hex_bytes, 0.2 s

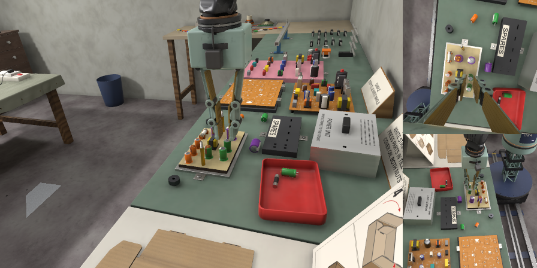R 30 338 636, 0 100 0, 94 0 -33, 23. Camera 417, -4 48 88, 100 9 0

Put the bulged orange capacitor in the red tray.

79770370B7F87EA652DF3
